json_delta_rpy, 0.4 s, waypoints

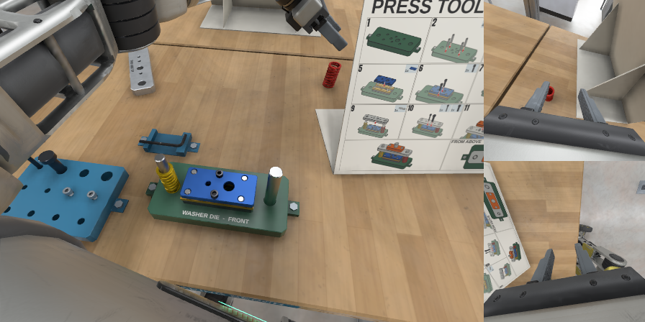R 280 -300 217, 1 0 -100, -91 -42 -1, 41. L 664 10 148, 23 -75 -62, -95 -30 1, 56. Base. Head 20 54. Camera 108 25 404, 55 20 -81, 34 -94 0

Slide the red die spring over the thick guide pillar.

{"right": {"position": {"x": 0.0, "y": -0.1, "z": 0.2}}, "left": {"position": {"x": 39.7, "y": -21.9, "z": -30.7}, "rotation": {"roll": -4.3, "pitch": -2.0, "yaw": 25.0}}}
